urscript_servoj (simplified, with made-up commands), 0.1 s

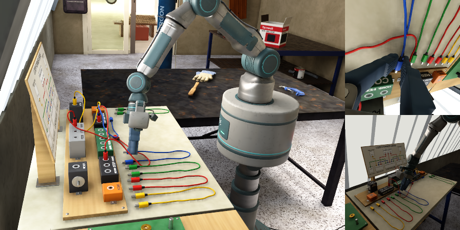R joints -20 48 99 46 27 -24, 584 283 42, 8 38 -92, -7 93 37, 12. Torso joints 250. Base. Camera 630 1396 655, -15 -91 -38, -99 13 7
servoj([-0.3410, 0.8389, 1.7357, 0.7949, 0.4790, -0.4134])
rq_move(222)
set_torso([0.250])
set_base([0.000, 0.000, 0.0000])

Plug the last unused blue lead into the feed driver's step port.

servoj([-0.3818, 0.7680, 1.7637, 0.7010, 0.5170, -0.3448])
rq_move(254)
set_base([0.000, 0.000, -0.0004])
